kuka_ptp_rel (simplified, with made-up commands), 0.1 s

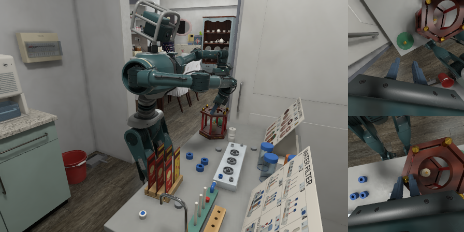R joints 91 0 -100 75 117 -86 76, 376 76 1004, -40 3 -92, 7 100 0, 16. L joints 131 76 -120 120 -77 94 -8, 360 341 1112, 0 0 -100, -76 -65 0, 33. Torso joints 465. Base. Camera 592 -1092 1436, -35 86 -37, 93 38 1

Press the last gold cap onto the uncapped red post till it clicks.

R: GRIP(0.0)
